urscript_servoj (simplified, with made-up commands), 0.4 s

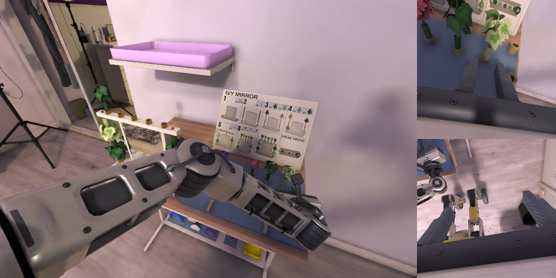R joints 140 56 -109 96 -61 110 -140, 388 -301 413, 0 0 -100, 0 -100 0, 110. L joints 75 -12 -121 64 20 -75 -62, 565 -78 52, 89 10 -45, 12 -99 0, 28. Torso joints 347. Base. Head 21 35. Camera 122 31 517, 77 29 -57, 36 -93 0
right: servoj([2.4354, 0.9828, -1.9002, 1.6719, -1.0606, 1.9228, -2.4403])
right: rq_move(0)
left: servoj([1.3064, -0.2150, -2.1089, 1.1254, 0.3504, -1.3131, -1.0893])
left: rq_move(191)
set_torso([0.347])
set_base([0.000, 0.000, 0.0000])
set_head([0.3666, 0.6099])

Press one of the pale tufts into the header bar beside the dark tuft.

right: servoj([2.4346, 0.9826, -1.9003, 1.6710, -1.0606, 1.9225, -2.4409])
left: servoj([1.2948, -0.2213, -2.1110, 1.0718, 0.3471, -1.2689, -1.1040])
set_head([0.3653, 0.6098])
